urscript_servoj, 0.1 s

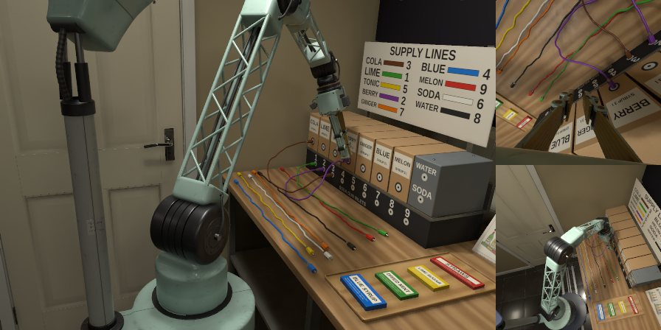R joints 50 30 92 -23 58 100, 455 -683 216, -24 -24 -94, 67 -74 2, 25. Torso joints 24. Base. Camera -791 156 638, 89 -32 -32, -33 -94 2
servoj([0.8720, 0.5197, 1.6059, -0.4075, 1.0192, 1.7486])
rq_move(219)
set_torso([0.024])
set_base([0.000, 0.000, 0.0000])

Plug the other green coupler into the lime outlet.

servoj([0.9199, 0.5152, 1.6588, -0.4153, 1.0151, 1.8242])
set_base([0.000, 0.000, -0.0005])
